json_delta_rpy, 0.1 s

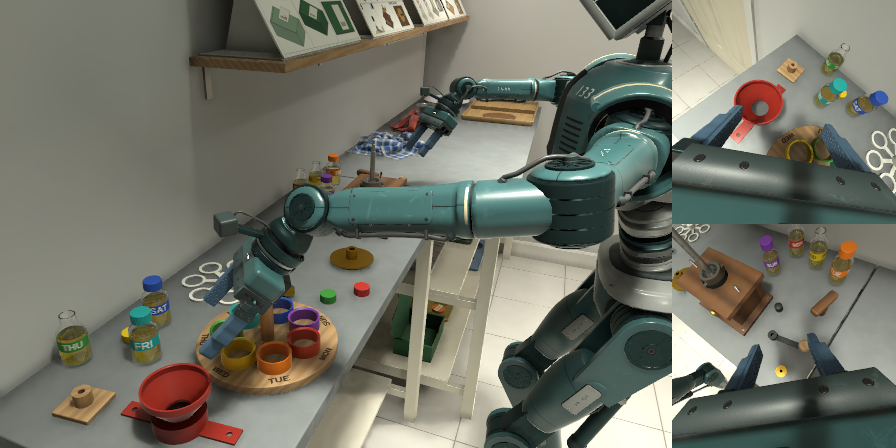R 507 -292 135, 46 46 -76, 71 -71 0, 63. L 548 627 131, 57 37 -74, 55 -84 1, 110. Base. Camera 167 1106 547, 35 -84 -42, -92 -39 1

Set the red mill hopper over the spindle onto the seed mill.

{"left": {"position": {"x": -0.6, "y": 13.2, "z": -7.4}, "rotation": {"roll": 0.0, "pitch": -0.2, "yaw": 2.8}}}
